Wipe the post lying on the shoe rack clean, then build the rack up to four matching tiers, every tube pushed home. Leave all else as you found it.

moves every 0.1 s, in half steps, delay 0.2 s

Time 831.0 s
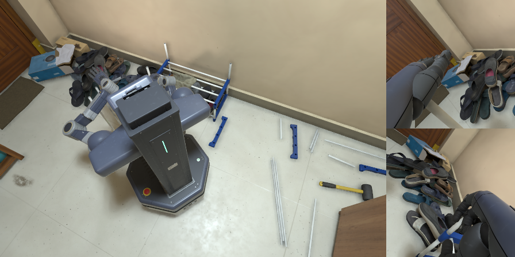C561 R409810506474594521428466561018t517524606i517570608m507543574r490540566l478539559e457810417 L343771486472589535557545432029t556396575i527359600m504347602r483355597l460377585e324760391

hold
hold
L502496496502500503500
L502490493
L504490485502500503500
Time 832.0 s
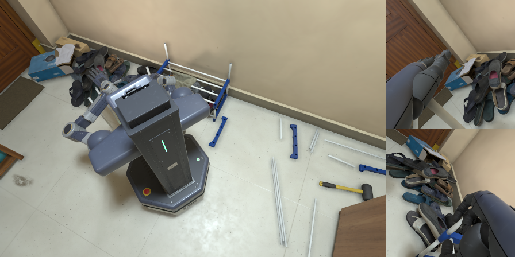C561 R409809506474594522428466561018t517524606i517570608m507543574r490540566l478539559e457810418 L343771483468587538556549434029t556396575i527359600m504347602r483355597l460377585e323761389

L500534503
L498542501
L498550501
L500552503
L500560503
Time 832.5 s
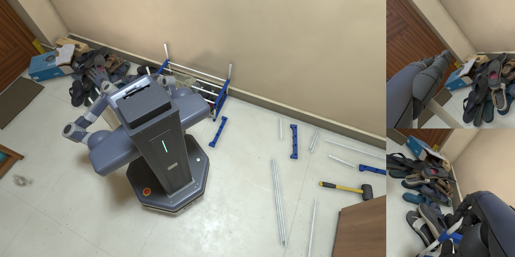C561 R409809506473594522428466561018t517524606i517570608m507543574r490540566l478539559e457809418 L343772483468587538556550434029t556396575i527359600m504347602r483355597l460377585e323761389

L497564502
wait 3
L496558501
L494560502
L494562502
L496566501
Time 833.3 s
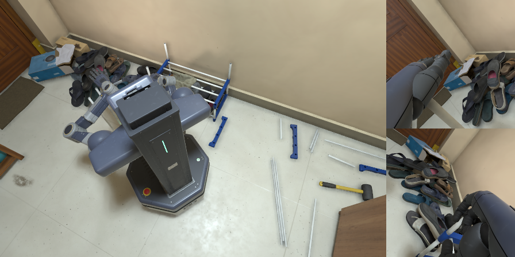C561 R409809506473594522428466561018t517524606i517570608m507543574r490540566l478539559e457810418 L343773483469587538556549433029t556396575i527359600m504347602r483355597l460377585e324762389

L496568501
L496570501
hold
L494572502
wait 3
L495572504
hold
L494570505
L494568505
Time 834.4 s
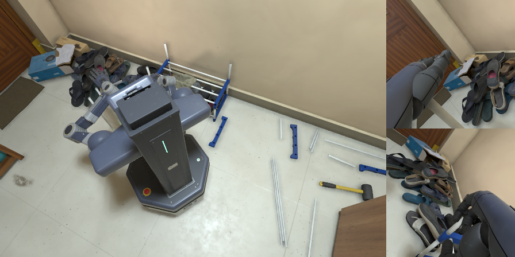C561 R409809506473594522428465561018t517524606i517570608m507543574r490540566l478539559e457810418 L343774483469587538556549433029t556396575i527359600m504347602r483355597l460377585e324763389

L495566506
hold
hold
hold
L496564501
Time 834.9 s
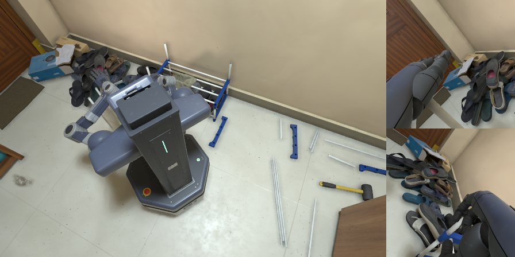C561 R409809506473594522428466561018t517524606i517570608m507543574r490540566l478539559e457810418 L343775484469587537556549433029t556396575i527359600m504347602r483355597l460377585e324763389

L497566502
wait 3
L494558502e502516489
L494548502e500512490
L496530501e501508494
L497508500e499500498
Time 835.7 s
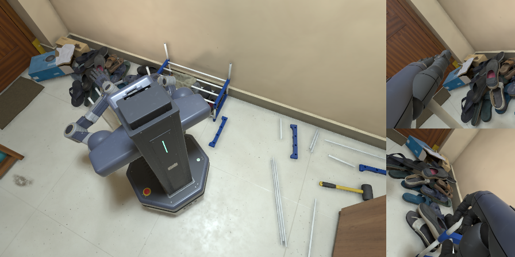C561 R409809506473594522428466561018t517524606i517570608m507543574r490540566l478539559e457809417 L343775485469587537556549433029t556396575i527359600m504347602r483355597l460377585e324762389

L497480500e497488502
L497450500504502502500e496480505
L501424494507508500500e486468495
L501414492508516497500
L500408490508522494500
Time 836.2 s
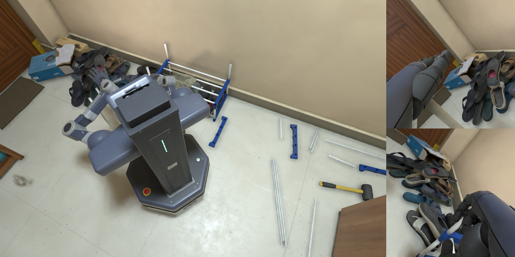C561 R409809506474594521428466561018t517524606i517570608m507543574r490540566l478539559e456810418 L343770485469588537556548432029t556396575i527359600m504347602r483355597l460377585e323759390

L499406486510528493500
L492410476512530493500e473484451
L485416464516530495500e472492436
L476426448520528500500
L468434439522526503500
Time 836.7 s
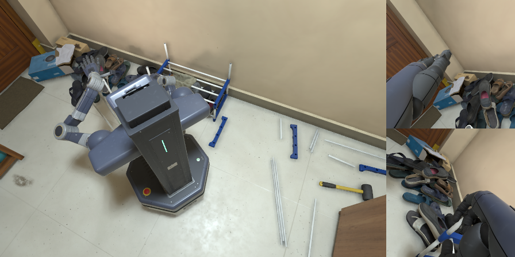C561 R409809506474594522428466561018t517524606i517570608m507543574r490540566l478539559e457810418 L342745481483586549543551426029t556396575i527359600m504347602r483355597l460377585e317752383

L466444435524526505500
L468454439525524506500
L471470449526518511500
L477488460526514515500e518554434
L484502469526512518500
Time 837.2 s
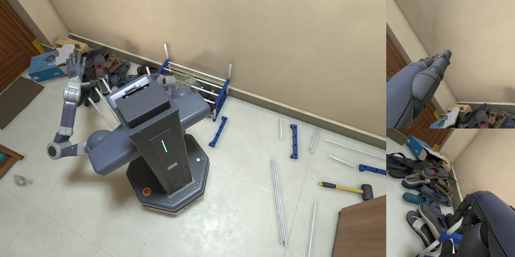C561 R409809506474594522428466561018t517524606i517570608m507543574r490540566l478539559e457810418 L335727466496573568523568430029t556396575i527359600m504347602r483355597l460377585e313758360

L487510477523508517500
L491510484518506514500
L494506489512504509500
L498502494505502504500
hold
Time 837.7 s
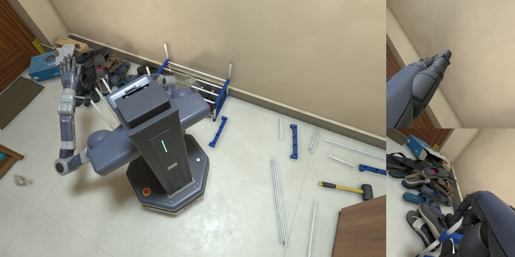C561 R409809506474594522428466561018t517524606i517570608m507543574r490540566l478539559e457809418 L330726459493555583505584446029t556396575i527358600m504347602r483355597l460377585e320773346

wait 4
L503500500
hold
hold
hold
B496501497
B485502487
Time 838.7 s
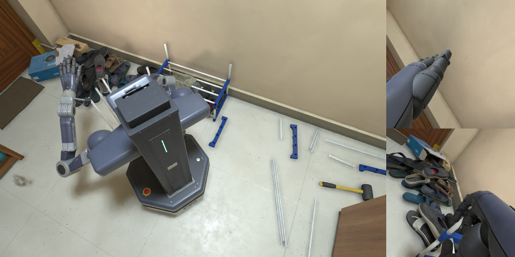C561 R409809506474594522428466561018t517524606i517570608m507543574r490540566l478539559e457809417 L330727458493553585503585447029t556396575i527358599m504347602r483355597l460377585e321774345

B470505473
B456508462
B448510456
B447510454
Li500498497 B451510456
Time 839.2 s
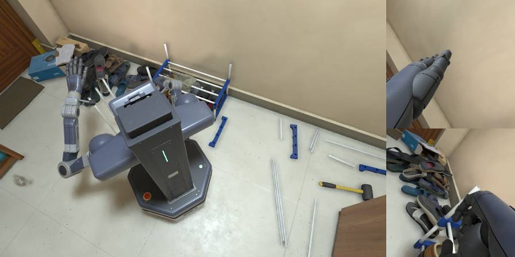C561 R424809497475594523433466566018t517524606i517570608m507543574r490540566l478539559e465809405 L341727455500553585499585447029t556396575i527358599m504347602r483355597l460377585e324774342

B459508464
B472505476
B487502488
B491500491
B481498483
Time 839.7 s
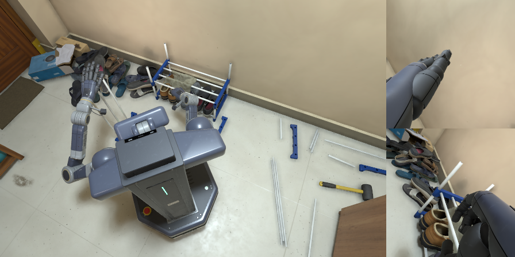C561 R451809474479594527443466575018t517524606i517570608m507543574r490540566l478539559e479810378 L364726445512552584491585448029t556396575i527359600m504347602r483355597l460377585e330774336

B465498470
B452498459
B446498454
B446498454
B452498459
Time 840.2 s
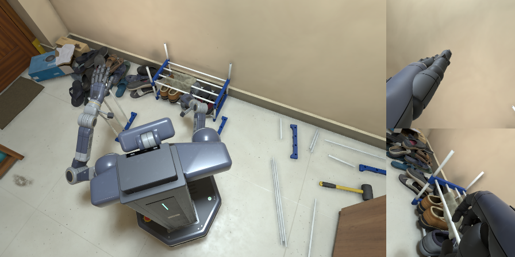C561 R470809461482594529450466580018t517524606i517570608m507543574r490540566l478539559e488809362 L380727439520553583487585449029t556396575i527359600m504347602r483355597l460377585e336774334

B462498467
B477499480
B492500492
hold
hold
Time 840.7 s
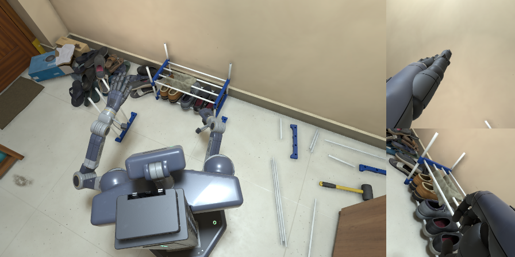C561 R496809435485594531462466586018t517524606i517570608m507543574r490540566l478539559e501810334 L404726426530553579480585452029t556396575i527359600m504347602r483355597l460377585e346774328

hold
hold
hold
hold
R516504501500504500500t500501500
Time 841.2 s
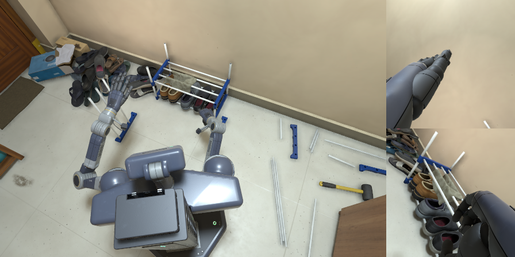C561 R496809435486594531462466586018t517524606i517570608m507543574r490540566l478539559e500809334 L404727426531553579480585451029t556396575i527359600m504347602r483355597l460377585e346774328

R536512501498510501500t500505499i500496499m500500499r500500499l501500499
R558520501497520502500t500503500i500497500m499500500r501500500l501500500
R578528501494526502500t501505499i501495499m500500499r500500499l500500499
R591532501494528502500t500500501i500500501m500500501r500500501l500500501
R598534504494530502500t501503499i501496499m500500499r500500499l500500499
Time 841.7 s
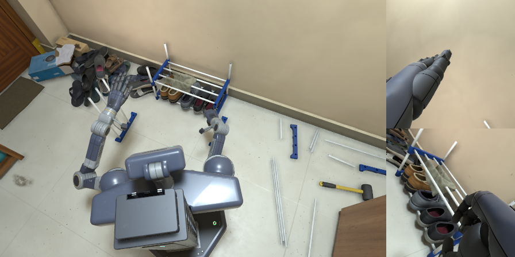C561 R505813435488595530471467590013t517527606i517567607m506543574r490540566l479539559e502810333 L404727426531553579480585451029t556396575i527359600m504347602r483355597l460377585e346774328

R600534502494532502500t500498501i500501501m500500501r500500501l500500501
R597534499494532502500
R595534493494532502500
R596534485494532499500t500499500
R593534474496530501500e500500503
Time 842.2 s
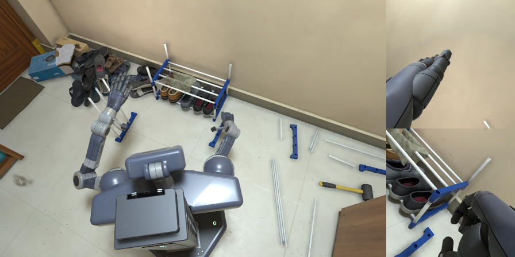C561 R532823435494596527500473596013t517527607i518566608m506543575r490540566l478539560e503810335 L404727426531553579480585451029t556396575i527359600m504347602r483355597l460377585e346774328

R591536468494530502500
R589536465494530502500
R591536464496532501500
R589536462496530501500
R589536458494530502500
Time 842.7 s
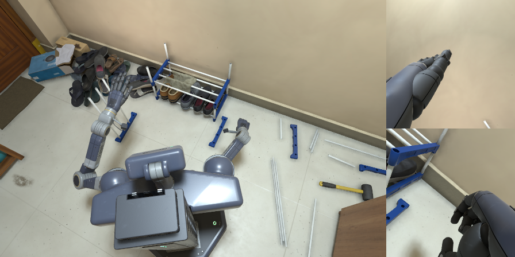C561 R558833428500597523528478594013t517527606i518567608m506543575r490540566l478539560e504810336 L404727426531553579480585451029t556396575i527359600m504347602r483355597l460377585e346774328

R581536451494530502500
R577536442496530501500
R573536437496530501500
R572538433494530502500
R571536431494530502500
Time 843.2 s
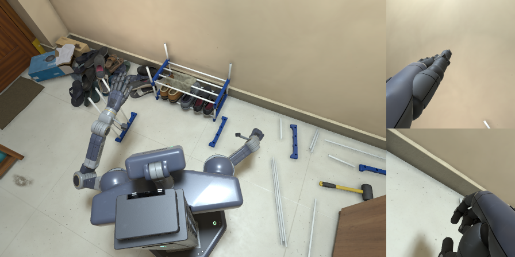C561 R581843414503598517554484583013t517527606i518567608m506543575r490540567l478539560e506810338 L404727426531553579480585451029t556396575i527359600m504347602r483355597l460377585e346774328

R568536431497530502500e506496515
R564536429497530502500
R559538425494530502500
R551538419494530502500
R543536415497528502500
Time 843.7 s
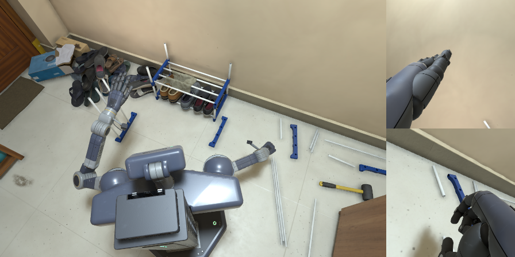C561 R600854394504599512576489564013t517527606i518567608m506543575r490540567l478539560e508809340 L404727426531553579480585451029t556396575i527359600m504347602r483355597l460377585e346774328

R541538411497528502500
R539538413495530504500
R535538411495530504500
R532536410496528501500e514496512
R524538406496530501500
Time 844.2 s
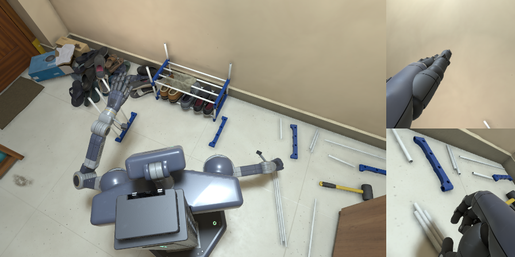C561 R612864370504600507591494541013t517527606i518567608m506543575r490540567l478539560e511809341 L404727426531553579480585451029t556396575i527359600m504347602r483355597l460377585e346774328

R516538405495530504500
R509538403496530505500
R506536405497528502500
R503536408497528502500
R503534415497526502500
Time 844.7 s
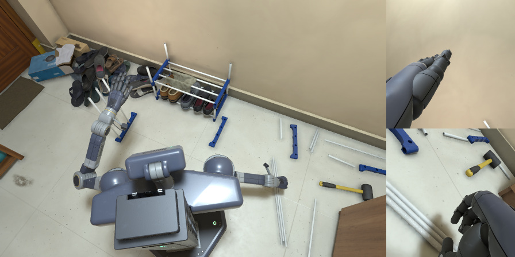C561 R617875344502600503599498514013t517527606i518567608m506543575r490540567l478539560e515809342 L404727426531553579480585451029t556396575i527358600m504347602r483355597l460377585e346774328

R503524435497518502500
R501516459498512501500
R501506482
R501502494
hold
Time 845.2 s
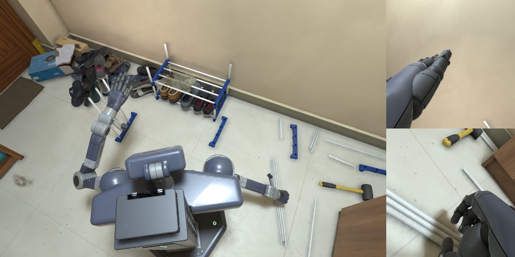C561 R617882326500600501600500496013t517527606i518567608m506543575r490540567l478539560e519808342 L404727426531553579480585451029t556396575i527358600m504347602r483355597l460377585e346774328

hold
R500498500
hold
R498506501
R492518503498502501500
R489534506
R484548509
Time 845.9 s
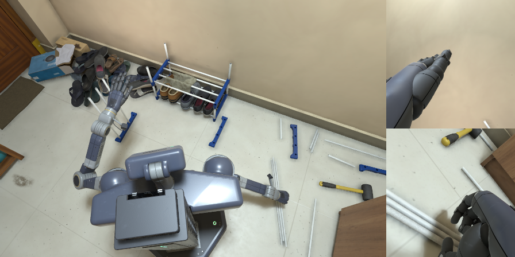C561 R617883326500600500600500496013t517527606i518567608m506543575r490540567l478539560e520808342 L404727426531553579480585451029t556396575i527358599m504347602r483355597l460377585e346774328

R485550506
R491542502
R498530497
R500520493
R496520488i499503502
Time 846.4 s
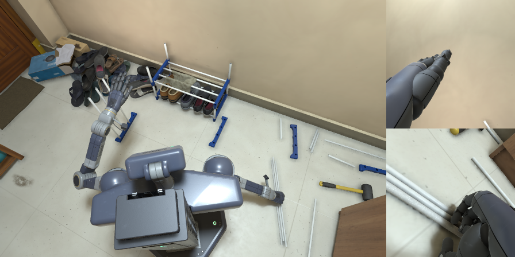C561 R614894327500600499600500496013t517527606i518567608m506543575r490540567l478539560e521808341 L404727426531553579480585451029t556396575i527358599m504347602r483355597l460377585e346774328

R492520483
R491520482i498507506
R492520483i497509507
Ri497510508
R490520490i496512508
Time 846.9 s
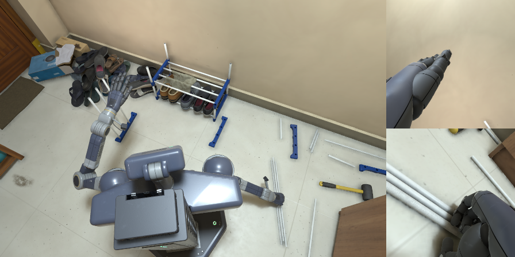C561 R615896326502600500600498496011t517527606i519561603m506543575r490540567l478539560e522809339 L403727426531553579480585451029t556396575i527358599m504347602r483355597l460377585e346774328

R490520490t500505500i498502506
Ri499501505
Rt500505500i499500505
Rt500504500i499500505
Rt500504500i499500505
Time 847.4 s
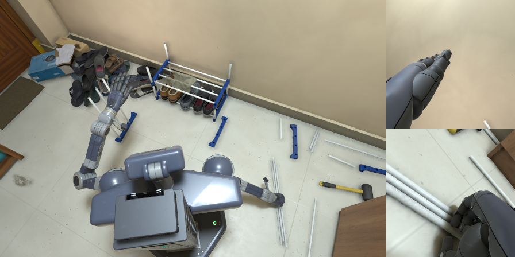C561 R615895325503600500600497496006t517530607i519559603m506543575r490540567l478539560e522809339 L404727426531553579480585451029t556396575i527358599m504347602r483355597l460377585e346774328

hold
Rt500503500i499500505
Rt500503499i499501505
Rt500503499i499501505
Rt500499500i499501505
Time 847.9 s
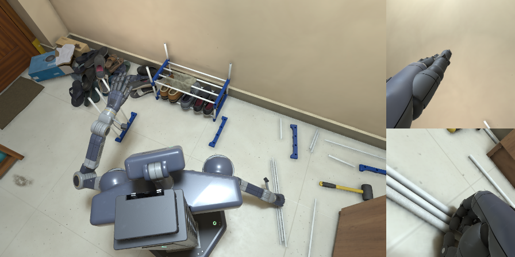C561 R615896324502600500600498495000t518535607i520553603m506543575r490540567l478539560e522809339 L404727426531553579480585451029t556396575i527358599m504347602r483355597l460377585e346774328

hold
Ri499501505 Li500498497
Ri499501505
Rt500505498i499504505m500500499r500500499
Rt501513493i500498501m500500497r500500497l501500498
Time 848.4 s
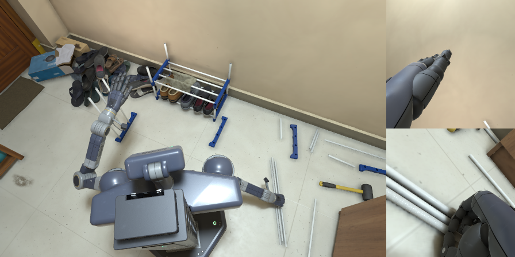C561 R615896324502600500600498495000t518535607i520549602m506543575r490540567l478539560e522809339 L404727426531553579480585451029t556396575i527358599m504347602r483355597l460377585e346774328

Rt502520488i501492497 Li500498497
Rt503522485i502490495m500500497r500500497l501500497
Rt503521486i502490496m500500497r500500497
Rm500500497r500500497l500500498
Rm500500497r500500497l500500498
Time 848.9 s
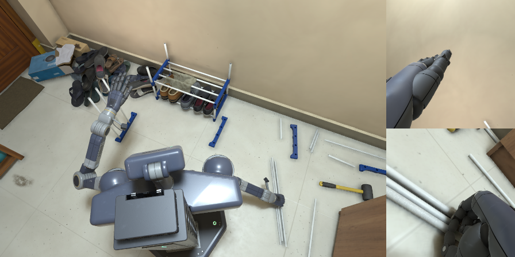C561 R615896324502600500600498495000t518537606i521549602m507543572r490540564l479539558e522809339 L404727426531553579480585451029t556396575i526359600m504347602r483355597l460377585e346774328

Rt503521486i502489496m500500497r500500497l500500498
Rt502518488i501492497m500500498r500500499
Rt501507494i499502502m500500502r500500502l501500501
Rt500495500i497515506m500500505r500500504l500500503
Rt500491499i497519506l500500503
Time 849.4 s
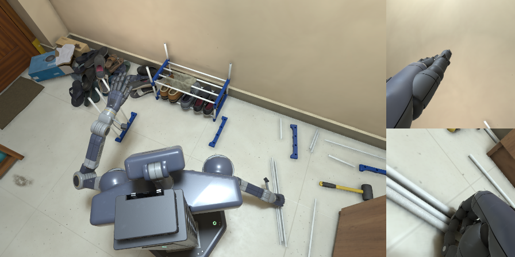C561 R615895324502600500600498495000t518537607i520549602m507544567r490540560l479540554e522809339 L404727426531553579480585451029t556396575i526359600m504347602r483355597l460377585e346774328

Rt499489502i496521507m499500505l500500503
Rt500491502i497520507m499500502r500500502
Rt500496501i497517507m500500502r500500502l500500502
Ri497516508
Ri497515508
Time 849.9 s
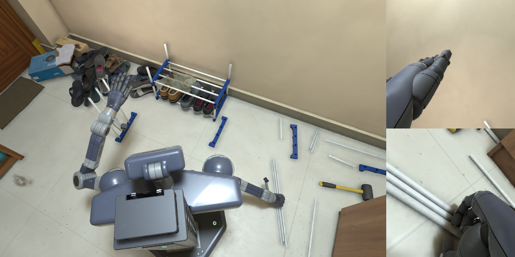C561 R615896324502600500600498496011t517527607i519563602m506543574r490540564l479539558e522809339 L403727426531553579480585451029t556396575i526359600m504347602r483355597l460377585e346774328

Ri496515509r500500501
Ri496514509
Ri497510509
Ri497509509
Ri497508509
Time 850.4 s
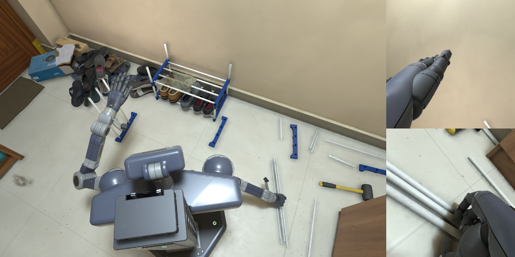C561 R616895325503600500600497496017t518526607i517572605m507543574r490540566l479539560e522809339 L403727426531553579480585451029t556396575i526359600m504347602r483355597l460377585e346774328

Ri497508508
R486526495i497508507
R488520497i497508507
R492512499i498507507
R498496501e512494519
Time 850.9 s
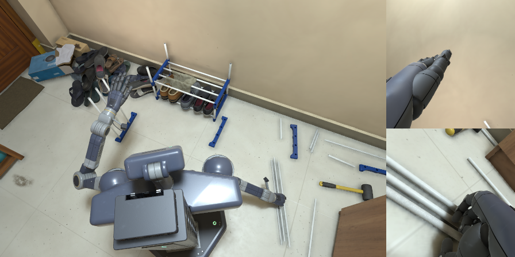C561 R616894325504600500600496496016t518526607i517570607m507543574r490540566l479539560e521809339 L403727426531553579480585451029t556396575i526359600m504347602r483355597l460377585e346774328

R505480504i500501501
R509460506t500501500i501497498
R509446506i502493495
R504452502
R500468500
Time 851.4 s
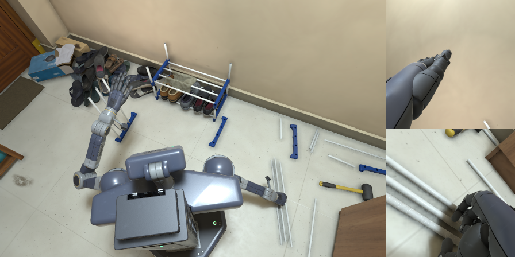C561 R617889325500600500600500496017t518526607i516572611m507543574r490540566l479539560e521808342 L404727426531553579480585451029t556396575i526359600m504347602r483355597l460377585e346774328

R500484500
R500496500
hold
hold
hold
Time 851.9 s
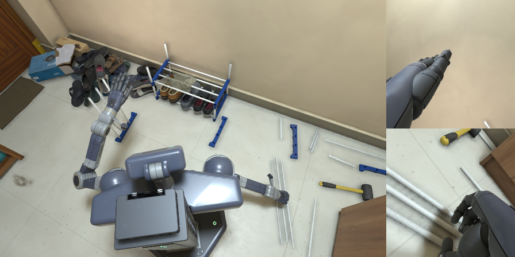C561 R617882326500600499600500495014t518527607i518567608m507543574r490540566l479539560e519808342 L404727426531553579480585451029t556396575i526359600m504347602r483355597l460377585e346774328

hold
R502498499
hold
hold
hold
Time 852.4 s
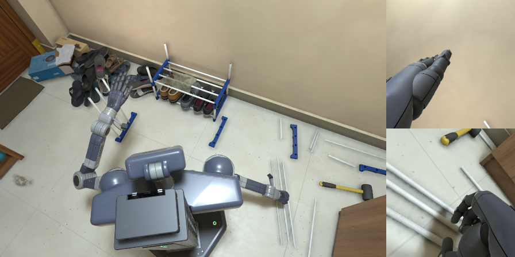C561 R617882326500600500600500496014t518527607i518567608m507543574r490540566l479539560e520808342 L404727426531553579480585451029t556396575i526359600m504347602r483355597l460377585e346774328

hold
hold
hold
hold
R495512504
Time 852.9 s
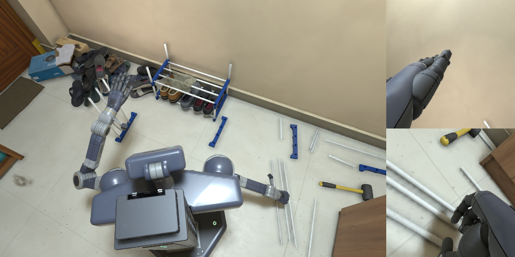C561 R617881326500600500600500496014t518527607i518567608m507543574r490540566l479539560e520808342 L404727426531553579480585451029t556396575i526359600m504347602r483355597l460377585e346774328

R489528506
R484544509
R483554510502500499500
R486550505
R493538500
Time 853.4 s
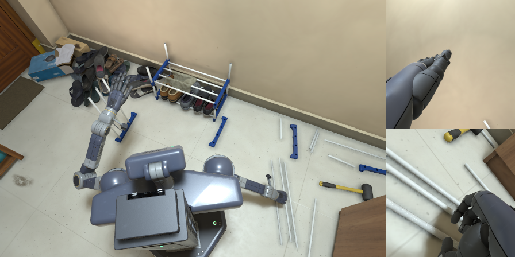C561 R615887327500600500600500496014t518527607i518567608m507543574r490540566l479539560e519808341 L404727426531553579480585451029t556396575i526359600m504347602r483355597l460377585e346774328

R496526495
R496520491
R495522486
R499512486
R498506487t499499500i499500500
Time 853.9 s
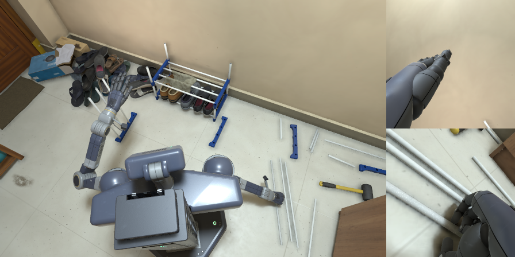C561 R613896327500600500600500496013t518527607i518567608m507543574r490540566l479539560e521809340 L404727426531553579480585451029t556396575i526359600m504347602r483355597l460377585e346774328

R498506487t499501499i500498499m500500499r500501499l500500499
Rt499504499i501496499m500500497r500500497l500500497
Rt499505499i501495499l501500497
Rt499504500i500497500m500500497r500500497
Rt500508498i501492498m500500497r500500497l501501498
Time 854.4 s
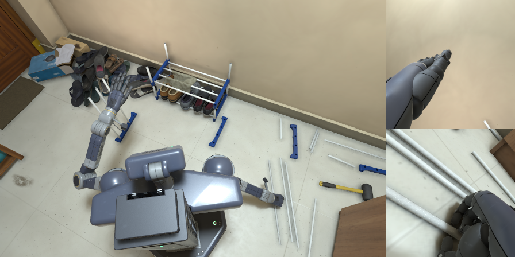C561 R614898324500600500600500495012t518527605i518565606m507543573r490540565l478540559e522809339 L404727426531553579480585451029t556396575i526359600m504347602r483355597l460377585e346774328

Rt501514495i502486494m500500497r500500497l500500498
Rt502517492i503483492m500500497r500500497l500500498
Rt502515493m500500497r500500497l500500498
Rt502515493i503485492m500500497l500501498
R498504501i503484491m500500497r500501498l500501498
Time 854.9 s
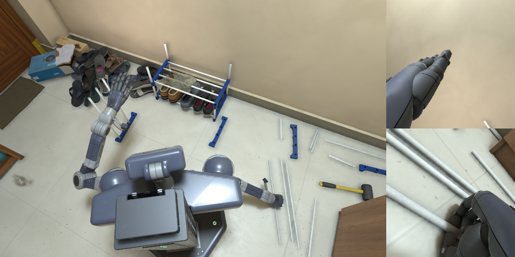C561 R614898324500600500600500495000t518536603i519558605m507543568r491540561l479540555e522809338 L404727426531553579480585451029t556396575i526359600m504347602r483355597l460377585e346774328

Rt502515492i503483491m500500497l500501498
Rm500501498r499501498
hold
R497500500
R497490500m500501499r500502499l500501499
